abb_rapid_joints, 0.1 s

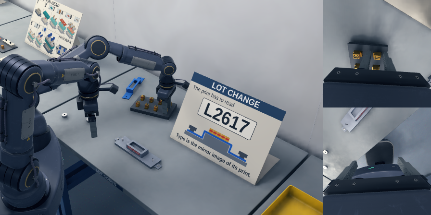R joints -55 22 -9 108 -12 65 52, 309 12 229, 0 0 -100, 0 -100 0, 110. L joints 11 63 4 48 -26 68 -33, 647 305 40, 0 0 -100, -56 -83 0, 32. Torso joints 505. Base. Camera 305 -1191 1150, 17 79 -58, 98 -21 0
T_ROB_R: MoveAbsJ [-54.7,22.1,-9.0,108.4,-11.6,64.8,52.2], vmax, fine, tool0;
T_ROB_R: g_MoveTo 110.0;
T_ROB_L: MoveAbsJ [10.7,62.9,4.2,48.0,-25.7,67.9,-33.4], vmax, fine, tool0;
T_ROB_L: g_MoveTo 31.9;
Set_torso [505.2];
Set_base [0.0,0.0,0.0];

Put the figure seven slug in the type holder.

T_ROB_L: MoveAbsJ [10.7,62.8,4.2,48.1,-25.7,67.9,-33.4], vmax, fine, tool0;
T_ROB_L: g_MoveTo 0.0;
Set_base [0.1,0.0,0.0];
